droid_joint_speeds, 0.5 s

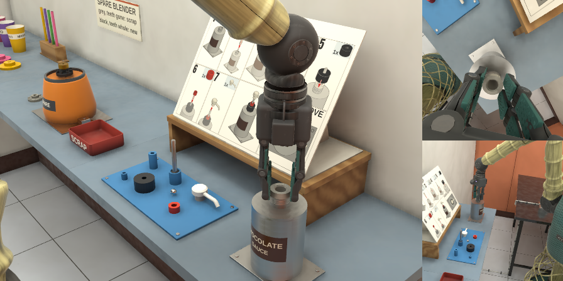R joints 160 -5 -49 124 25 -49 -63, 463 -538 170, 1 0 -100, -1 -100 0, 32. Torso joints 465. Camera -241 -538 599, 88 14 -45, 15 -99 -2

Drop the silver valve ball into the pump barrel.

[0.01, -0.02, 0.00, -0.01, -0.01, -0.03, 0.01, 0.59, 0.000]
